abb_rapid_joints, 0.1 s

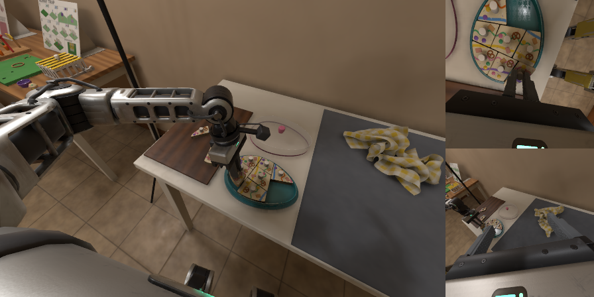R joints -15 60 72 119 -70 90 -15, 325 -406 385, 75 49 -44, 54 -84 0, 110. L joints 70 37 -84 110 -100 77 -27, 382 65 69, -4 -25 -97, -99 15 0, 14. Torso joints 406. Base. Head 17 49. Camera 114 23 476, 62 19 -76, 29 -96 0
T_ROB_R: MoveAbsJ [-14.6,59.8,72.4,119.5,-69.7,90.2,-15.3], vmax, fine, tool0;
T_ROB_R: g_MoveTo 110.0;
T_ROB_L: MoveAbsJ [70.0,37.0,-83.6,110.4,-100.4,77.3,-26.9], vmax, fine, tool0;
T_ROB_L: g_MoveTo 13.7;
Set_torso [406.2];
Set_base [0.0,0.0,0.0];
Set_head [16.9,49.3];

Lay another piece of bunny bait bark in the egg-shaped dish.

T_ROB_L: MoveAbsJ [69.7,37.0,-83.7,110.3,-100.7,77.0,-27.0], vmax, fine, tool0;
T_ROB_L: g_MoveTo 8.9;
Set_head [16.8,49.3];
